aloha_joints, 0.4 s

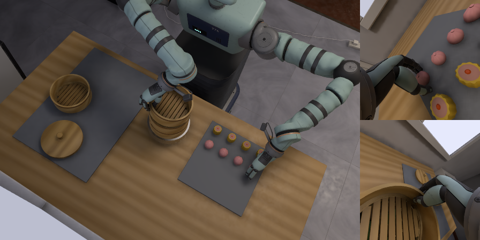R joints 142 30 -101 81 -127 116 -102, 585 4 980, 5 -3 -100, 74 -67 5, 0, tips 13 35 104, 18 45 105, 2 44 104. L joints 77 110 -73 114 97 -39 32, 528 415 820, 0 0 -100, -98 18 0, 46, tips 13 -10 105, 17 -69 105, 3 -69 105. Torso joints 109. Base. Camera 1006 289 1916, -41 -17 -89, -50 86 7
[1.337, 1.914, -1.274, 1.991, 1.687, -0.686, 0.566, 0.57, 0.013, -0.010, 0.105, 0.017, -0.069, 0.105, 0.003, -0.069, 0.105, 2.486, 0.526, -1.757, 1.417, -2.208, 2.023, -1.789, 0.00, 0.013, 0.035, 0.104, 0.018, 0.045, 0.105, 0.002, 0.044, 0.104, 0.109, 0.000, 0.000, 0.000]

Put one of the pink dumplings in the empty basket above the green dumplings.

[1.337, 1.914, -1.274, 1.991, 1.687, -0.686, 0.566, 0.57, 0.013, -0.010, 0.105, 0.017, -0.068, 0.105, 0.003, -0.069, 0.105, 2.455, 0.533, -1.743, 1.428, -2.201, 2.004, -1.767, 0.00, 0.019, 0.073, 0.078, 0.015, 0.017, 0.087, 0.004, 0.031, 0.097, 0.110, 0.000, 0.000, 0.000]
